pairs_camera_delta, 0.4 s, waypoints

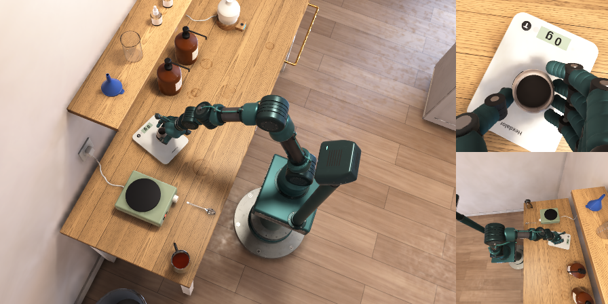R -290 -85 1876, -58 22 79, 22 -89 40, 42, tips 0 -30 144, 35 23 146, 12 30 147, -12 30 147, -35 23 146. Camera 1797, 7 -40 -92

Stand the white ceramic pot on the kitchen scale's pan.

position x=+0 y=+6 z=+12 rotation rx=+0.0 ry=-0.2 rz=-0.3 grip=-15 thumb thumb_x=+0 thumb_y=+9 thumb_z=-2 index index_x=+0 index_y=-1 index_z=+0 middle middle_x=+0 middle_y=-10 middle_z=-2 ring ring_x=+0 ring_y=-9 ring_z=-2 little little_x=+0 little_y=-1 little_z=+0
